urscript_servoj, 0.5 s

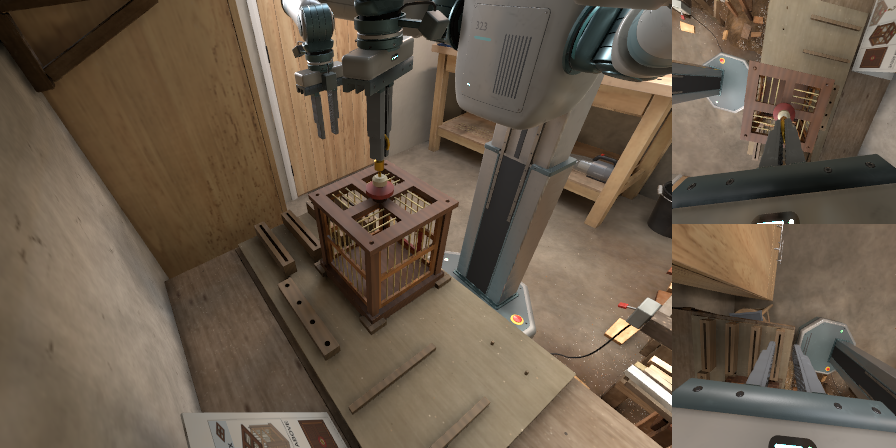R joints 108 51 -103 129 -81 83 -18, 470 -233 246, 0 0 -100, -100 -8 0, 32. L joints 113 31 -96 109 110 -89 12, 535 109 352, 0 -1 -100, 91 42 0, 5. Torso joints 793. Base. Camera 826 526 623, -31 -69 -65, -87 48 -9
servoj([1.8797, 0.8858, -1.8051, 2.2526, -1.4206, 1.4505, -0.3103]) # right
rq_move(190) # right
servoj([1.9719, 0.5435, -1.6739, 1.9103, 1.9240, -1.5513, 0.2052]) # left
rq_move(244) # left
set_torso([0.793])
set_base([0.000, 0.000, 0.0000])

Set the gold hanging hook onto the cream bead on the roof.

servoj([1.9586, 0.5414, -1.6830, 1.9145, 1.9106, -1.5474, 0.2083]) # left
rq_move(255) # left
